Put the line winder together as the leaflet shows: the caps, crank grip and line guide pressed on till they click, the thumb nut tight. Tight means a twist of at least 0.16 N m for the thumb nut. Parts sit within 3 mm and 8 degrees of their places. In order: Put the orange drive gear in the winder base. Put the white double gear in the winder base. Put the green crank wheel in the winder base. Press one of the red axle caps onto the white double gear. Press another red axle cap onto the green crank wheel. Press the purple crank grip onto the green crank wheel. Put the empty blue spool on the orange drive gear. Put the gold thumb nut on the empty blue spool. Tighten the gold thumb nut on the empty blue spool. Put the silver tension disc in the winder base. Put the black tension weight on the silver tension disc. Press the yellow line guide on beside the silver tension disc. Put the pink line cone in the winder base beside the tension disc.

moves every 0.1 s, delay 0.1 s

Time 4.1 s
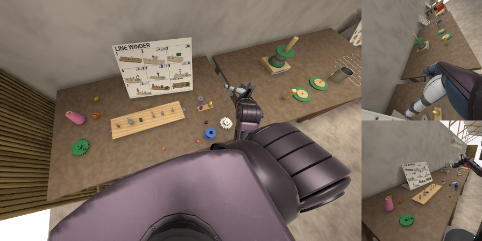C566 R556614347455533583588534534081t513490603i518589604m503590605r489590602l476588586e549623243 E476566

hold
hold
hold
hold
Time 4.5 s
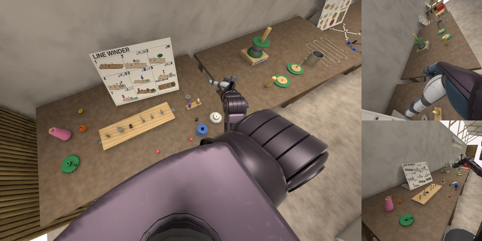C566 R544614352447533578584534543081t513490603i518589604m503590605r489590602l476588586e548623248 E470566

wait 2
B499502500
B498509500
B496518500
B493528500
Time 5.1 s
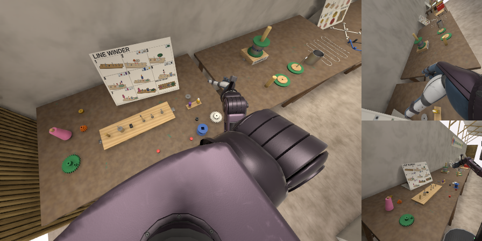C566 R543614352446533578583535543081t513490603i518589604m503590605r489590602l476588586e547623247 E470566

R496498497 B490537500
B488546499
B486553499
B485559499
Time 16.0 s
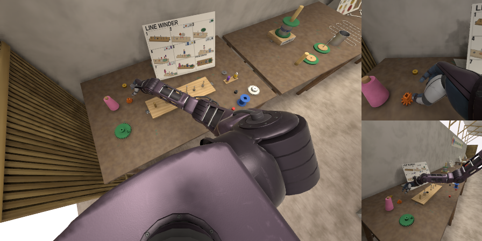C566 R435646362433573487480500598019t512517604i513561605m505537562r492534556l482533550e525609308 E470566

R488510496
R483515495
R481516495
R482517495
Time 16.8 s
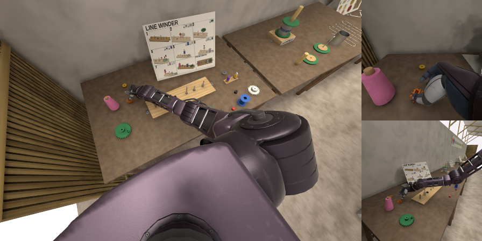C566 R425657360433573486480500598019t512517604i513561605m505537562r492534556l482533550e512607306 E470566

R497512498
R497509498
R498507499
hold
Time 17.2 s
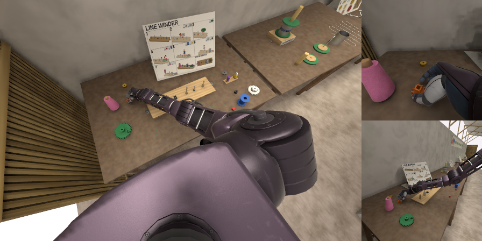C566 R424661359433573486480500598019t512517604i513561605m505537562r492534556l482533550e509607305 E470566

hold
hold
Rt500506500i500496500
hold
Ri500496500
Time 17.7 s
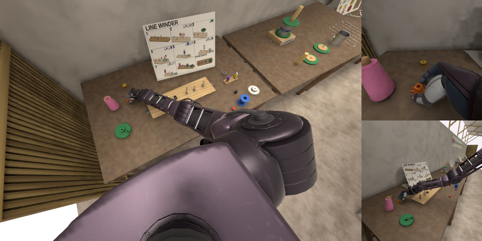C566 R424662360433573487480500598018t512518605i513561605m505537562r492534556l482533550e508606305 E470566

Rt500505500i500496500
Ri500496500
Rt500504500i500496500
Rt500504500i500496500
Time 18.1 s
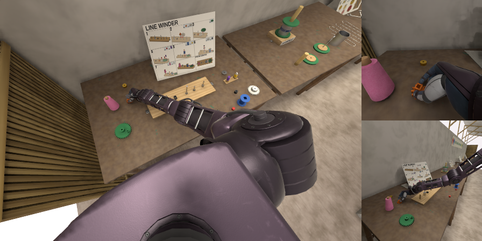C566 R424662360433573487480500598009t513525605i513556605m505537562r492534556l482533550e508606305 E470566

Rt500504500i500496500
Rt500501500i500499500
Rt501506498i501494498m500500499r500500499l500500499
Rt501512496i502488496m500500497r500500497l500500498
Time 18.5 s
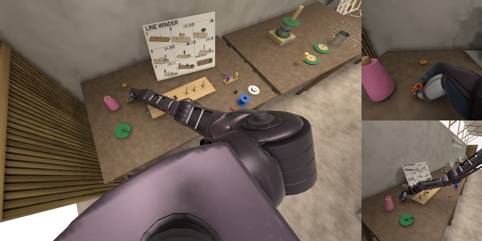C566 R424662360433573487480500598005t513527605i513554606m505537562r492534556l482533550e508606305 E470566

Rt502516494i503484494l501500498
Rm500500497l501500498
Rt501516494m500500497r500500498l501501498
Rr500500498
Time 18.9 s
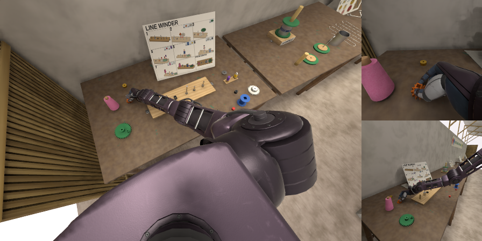C566 R424662360433573487480500598003t513529604i514552605m505537559r492534553l482533548e508606305 E470566

Rm500500497r500500498l500500498
Rt502515495r500500498l500500498
hold
R500497499t503515495m500500498r500500498l500500498
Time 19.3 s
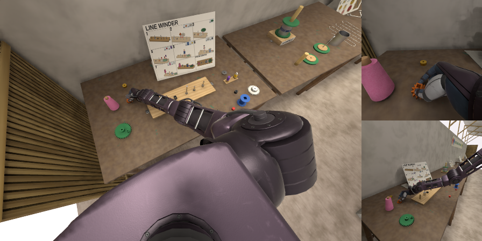C566 R424662360433573487480500598003t512529604i514552605m505537556r492534551l482534546e508606305 E470566

R501491499
R505484499500502500500
R512477500500504500500m500501498r500501499l500501499
R521473500500507500500
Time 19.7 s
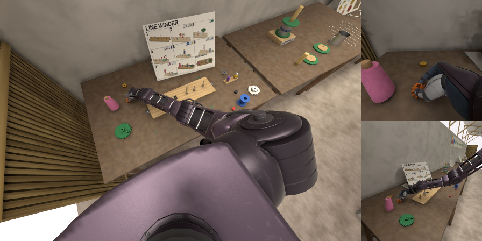C566 R424659360433573487481500598003t513529604i514552605m505537554r492534549l482533544e511607305 E470566

R527467501500509500500
R532463502500512500500e530514490
R536459503501515500500r499501499l500501499e528512489
R541459502501518500500e526511487
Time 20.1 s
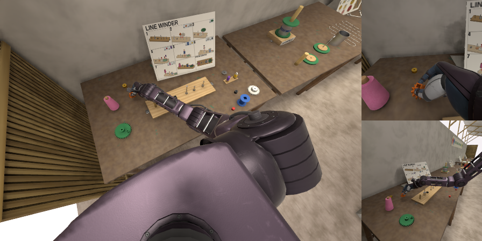C566 R434647361432573495492500600003t513529604i514552605m505538552r492534548l482535543e521613301 E470566

R546462503500520500500e523510486
R550469503500521500500e522509486
R552476504500521500500
R554485504500521500500
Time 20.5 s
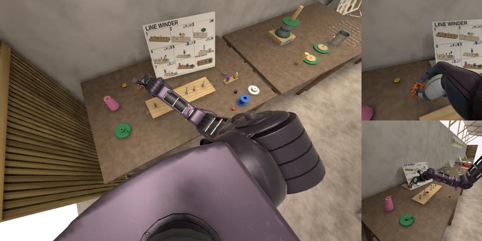C566 R454632363434573514521500598003t513529604i514552605m505538552r491535547l482535542e533618295 E470566

R556493505500521500500
R557499505500521500500t504515494r500501500
R558502505500521500500e522505483
R557505505500520500500e522503485
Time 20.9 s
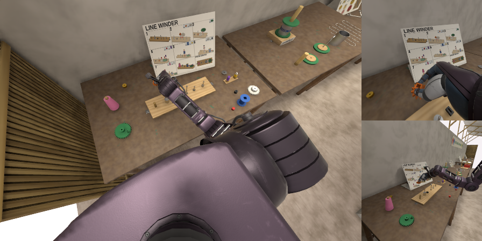C566 R473629365439573530544500590003t513529604i514552605m505538552r491535547l482535542e539620289 E470566

R555507505500519499500e521502486
R551509505500516499500
R546509505500514499500
R539509504500511500500
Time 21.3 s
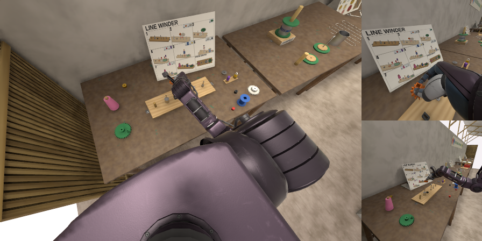C566 R495631368448573544565500576003t515529604i514552605m505538552r491536547l482535542e547621284 E470566

R533508504500509500500
R525508503500506500500t501514495i502484494
R515509501
R508508500500502499500
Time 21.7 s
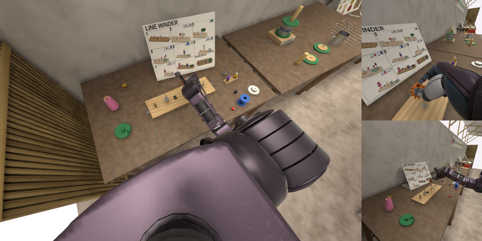C566 R509634370453573550573500568003t515529604i514552605m505538552r491536547l482535542e552621280 E470566

R502505500
hold
hold
hold
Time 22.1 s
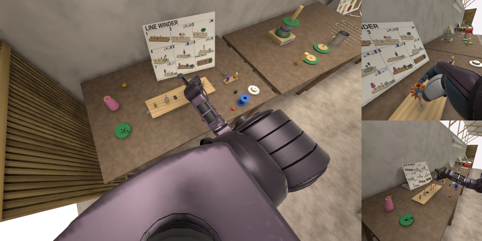C566 R511636370455573551574500567003t514529604i514552605m505538552r491536547l482535542e553621279 E470566

hold
hold
hold
R498499500
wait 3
R499500499
R500502498499497500500e509497503
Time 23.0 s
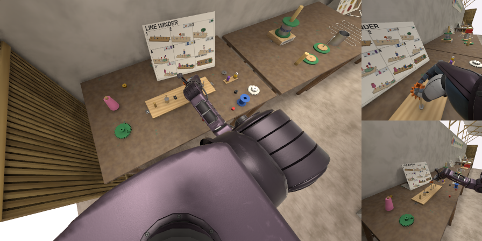C566 R511636370455573551574500567003t514529604i514552605m505538552r491536547l482535542e552621279 E470566

R501504498497494499500
R502505498497494499500
R501505499
R499506499
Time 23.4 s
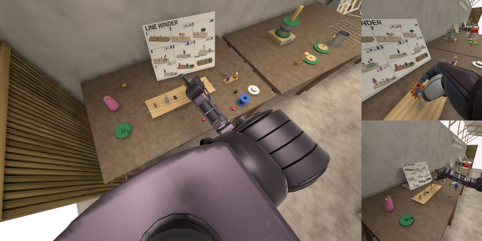C566 R511638370452575546570501571003t514529604i514552605m505538552r491536547l482535542e556620280 E470566

R499506499
R499507499
R500506500
R499507500
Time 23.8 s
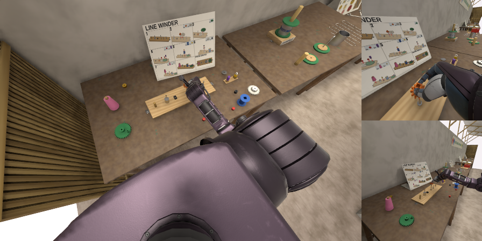C566 R511640370452575546570501571003t514529604i514552605m505538552r491536547l482535542e556620280 E470566

R499506499
R499506499
R499506499
R499507500
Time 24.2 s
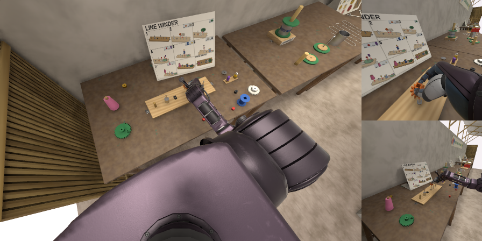C566 R511643370452575546570501571003t514529604i514552605m505538552r491536547l482535542e555620279 E470566

R499506499
R499506499
R499506499
R499506499
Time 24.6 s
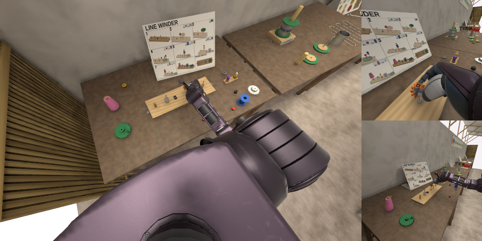C566 R511645370452575546570501571003t514529604i514552605m505538552r491536547l482535542e555621278 E470566

R499506499
R499506499
R499506499
R499506499
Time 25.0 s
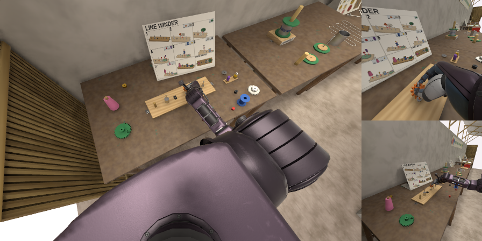C566 R511648370452575546570501571003t514529604i514552605m505538552r491536547l482535542e554621278 E470566

R500507499
R500507499
R499506499
R499506499
